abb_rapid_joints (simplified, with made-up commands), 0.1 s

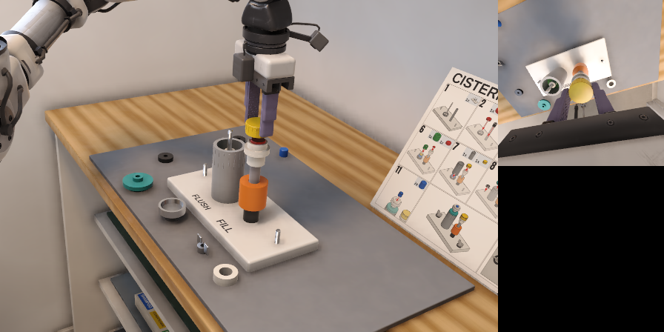R joints -50 108 74 112 67 97 119, 657 -73 215, 0 0 -100, -9 -100 0, 41. Torso joints 597. Base. Camera 161 -782 595, 50 73 -47, 84 -53 7
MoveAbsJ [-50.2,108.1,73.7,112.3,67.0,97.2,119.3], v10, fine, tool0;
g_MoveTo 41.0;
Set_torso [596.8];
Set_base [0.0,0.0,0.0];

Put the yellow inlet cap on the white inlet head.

MoveAbsJ [-50.2,107.8,74.1,112.6,67.4,96.9,119.2], v20, fine, tool0;
g_MoveTo 33.2;
Set_base [-0.1,0.0,0.0];
